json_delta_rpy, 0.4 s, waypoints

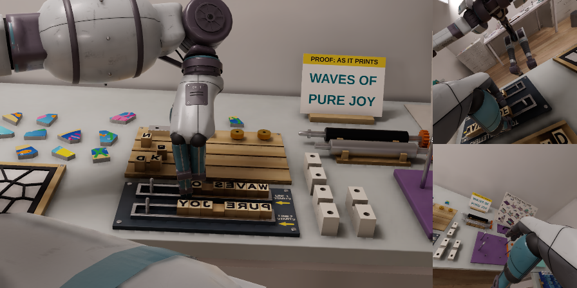R 774 -385 313, 0 0 -100, 100 0 0, 119, tips 21 -14 152, 30 130 154, 6 130 155. L 760 51 35, 0 0 -100, 90 43 0, 16, tips 21 -33 153, 23 -84 155, 9 -54 84. Camera 26 -273 502, 84 32 -45, 37 -93 5

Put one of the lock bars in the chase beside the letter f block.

{"right": {"position": {"x": -0.2, "y": 0.3, "z": -0.1}}, "left": {"position": {"x": -0.1, "y": 0.0, "z": 4.5}, "grip": 0.14, "thumb": {"thumb_x": 0.1, "thumb_y": 0.8, "thumb_z": 0.0}, "index": {"index_x": -0.5, "index_y": 0.4, "index_z": 0.0}, "middle": {"middle_x": -0.5, "middle_y": 0.1, "middle_z": 5.0}}}
